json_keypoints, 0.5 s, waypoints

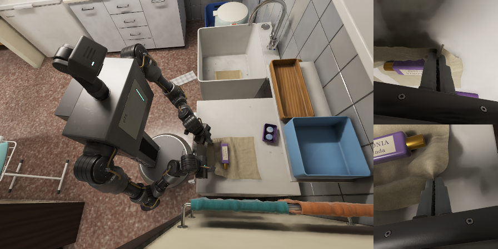R 473 -144 58, 47 8 -88, 15 -99 -1, 2. L 452 17 57, 45 -11 -88, 23 97 0, 2. Base. Camera 486 -294 1042, -18 37 -91, 98 17 -12
{"right": {"points": [416.5, -153.3, 163.7, 471.2, -133.4, 58.2, 474.5, -155.1, 58.1]}, "left": {"points": [397.6, 30.5, 163.5, 454.7, 27.8, 57.4, 449.6, 6.5, 57.5]}, "base": [0.0, 0.0, 0.000]}

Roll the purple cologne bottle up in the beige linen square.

{"right": {"points": [472.7, -145.0, 194.1, 526.8, -125.0, 88.2, 530.2, -148.1, 88.2]}, "left": {"points": [451.1, 39.3, 194.1, 509.3, 37.3, 88.5, 503.7, 14.6, 88.4]}, "base": [-0.3, 0.0, 0.000]}
